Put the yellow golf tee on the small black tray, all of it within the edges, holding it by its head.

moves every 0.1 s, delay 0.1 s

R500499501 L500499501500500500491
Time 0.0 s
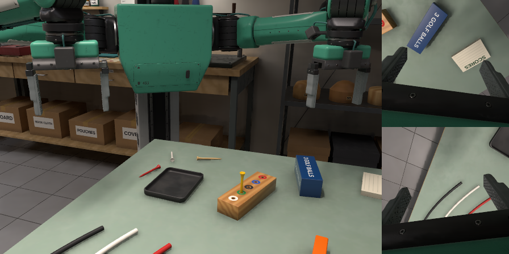C519 R443546402500600500597500525110e366504455 L580548431500600500597500526110e617506516

L492501499497502500500
L479505495492504500482
L468508491487506500500
L462509489485508500491
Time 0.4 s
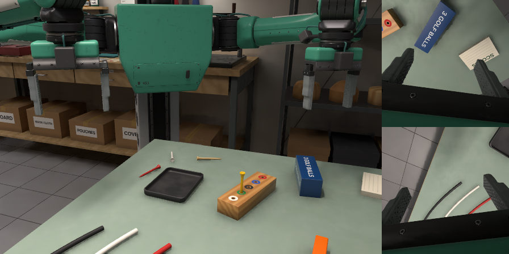C519 R443546402500600500597500525110e366504455 L572551428499599489598503520091e617508515

L459510489484509500500
L459511488483509500491e498508496
L461511487483509500500
L463511487483509500491
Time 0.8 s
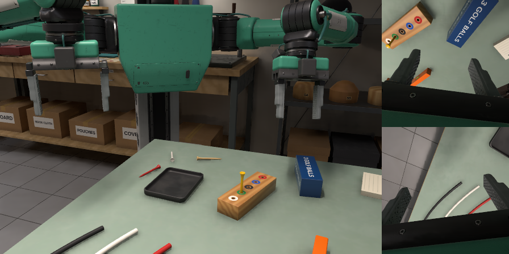C519 R443546402500600500597500525110e366503455 L557555424497595468600506508073e616511514

L463512487483510500500
L465512487483509500490
Re502500499 L467514487483509500500e494515492
L470514486483509500491
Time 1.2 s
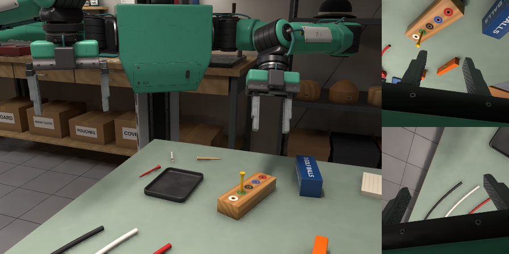C519 R443546402500600500597500525110e366503455 L541561418491584446600506492054e614517511

L473515485483509500500
L477517485483509500500
L483515487485508500500
L490512490488506500500
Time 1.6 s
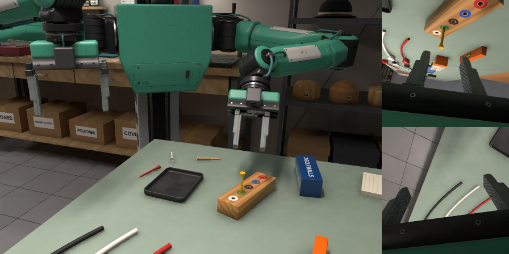C519 R443546402500600500597500525110e366503455 L529568411482568429597502478045e611525508

L496508495493504500500
L499503499
L500499500499500500500
hold
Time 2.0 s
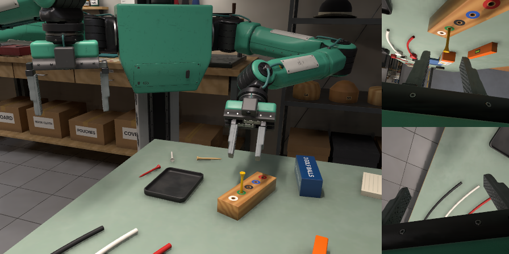C519 R443546402500600500597500525110e366503455 L527571409479562424596500473045e611531509

L500499501500500500493
L500502497
L500507490499500500488
L498511485
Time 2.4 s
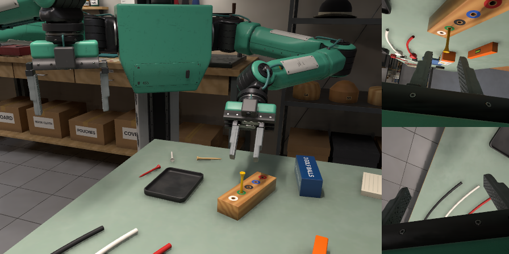C519 R443546402500600500597500525110e366503455 L527572406479561424596500473032e610532507

L497512484500499501500e488506488
L496510486e490502489
L498507491e493503493
L499503496
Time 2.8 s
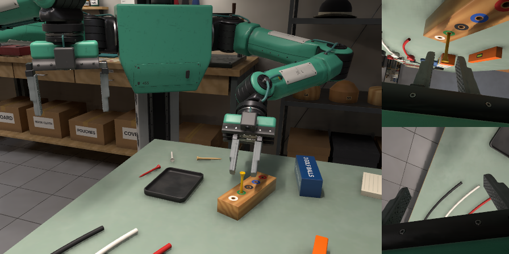C519 R443546402500600500597500525110e366503455 L526577400479561424596501474032e606533504

hold
hold
L500499501500500500468
hold
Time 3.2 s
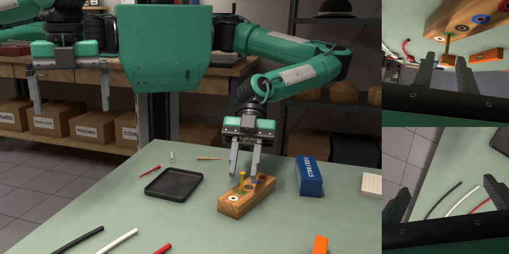C519 R443546402500600500597500525110e366503455 L525577400479561424596501474032e605534503

hold
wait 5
L500498502
L501498503
hold
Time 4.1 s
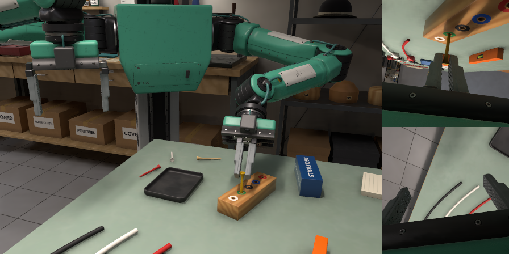C519 R443546402500600500597500525110e366503455 L525577400479561424596501474010e605534503

hold
L500498501
L500494501
L500488501
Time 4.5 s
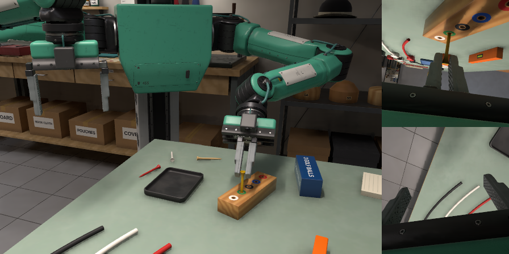C519 R443546402500600500597500525110e366503455 L526576400479561424596501474010e606534504

L500481501
L500477501501500499500
L499481502506501497500
L497488502511502495500
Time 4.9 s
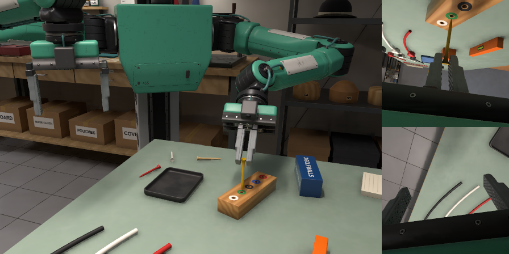C519 R443546402500600500597500525110e366503455 L525568400480564426596500473010e606528502

L494491503514503494500e487472484
L490493505516503493500
L486494507517503493500
L483496508516504493500
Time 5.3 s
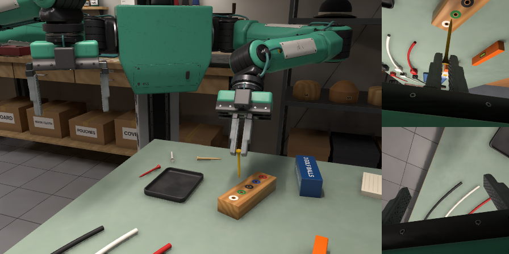C519 R443546402500600500597500525110e366504455 L521566402484581444595497468010e598517495

L481499509516504493500
L480501510516503493500
L477503510516503493500
L476504510516503493500
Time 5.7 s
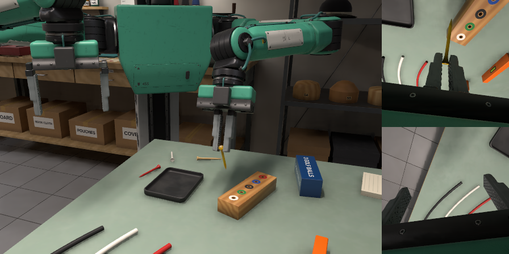C519 R443546402500600500597500525110e366504455 L513566405490593463593495463010e589513489

L476506511516503493500
L476508511516503493500e459497480
L476510511516503493500
L477511510516503493500
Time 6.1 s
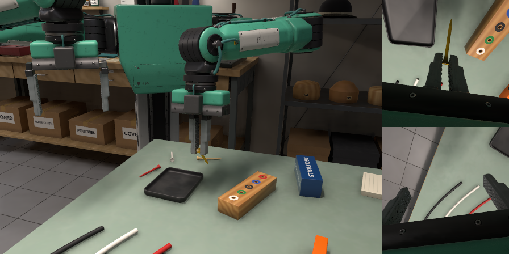C519 R443546402500600500597500525110e366503455 L502569410500599488590495457010e573511480

L479513510516503493500
L480514509515503492500
L482516509515503492500
L484517508516504493500
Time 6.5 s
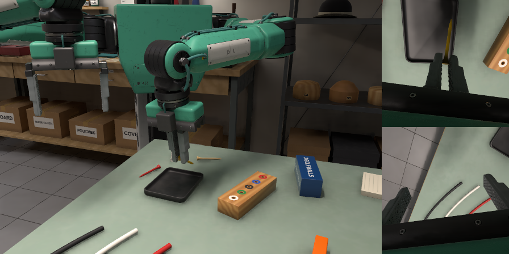C519 R443546402500600500597500525110e366503455 L493576413511599512587496451010e554514474

L488517506516504493500
L492518505515503493500
L495515504512502494500
L498511503509502496500
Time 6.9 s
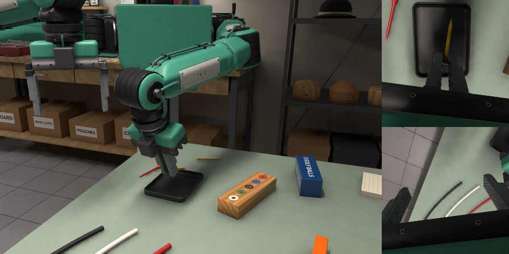C519 R442546402500600500597499525110e366503455 L488584416522591534585499447010e531521473

L500505503
L501501503501500499500
hold
L501499502
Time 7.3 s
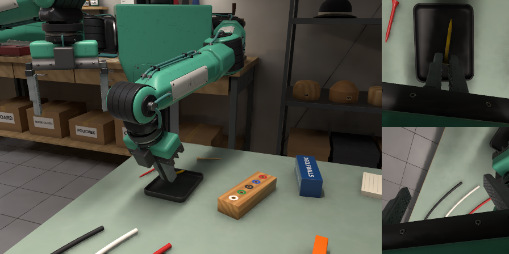C519 R443546402500600500597500525110e366503455 L487587416526588540584500446010e520525474

L501500502
L501507503
L501514504
L501513503
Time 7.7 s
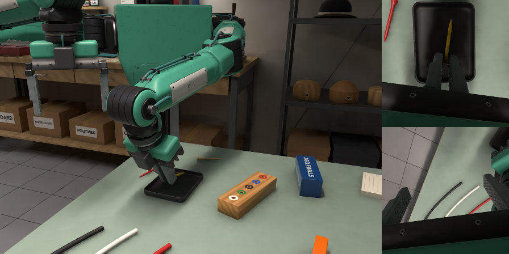C519 R442546402500600500597499525110e366503455 L487590416526588539584500446010e520527474

L501509502
hold
L501500503
L501499503499500501500
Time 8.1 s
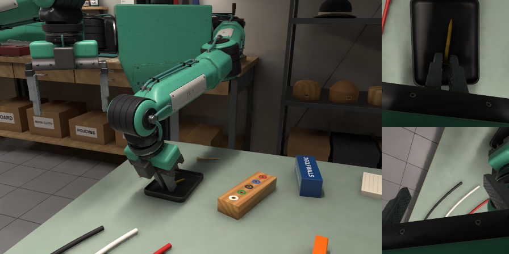C519 R442546402500600500597499525110e366503455 L487593416526588539584500446010e519528474

hold
hold
hold
hold
hold
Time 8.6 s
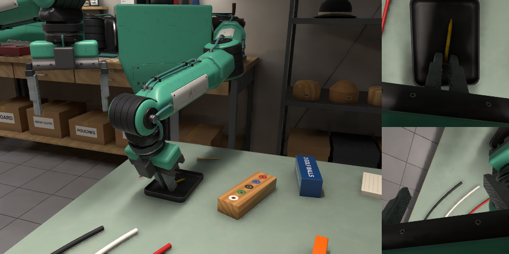C519 R442546402500600500597499525110e366503455 L487593416525589539584500446010e521528474

L501499503
hold
hold
hold
L501499502500500500518
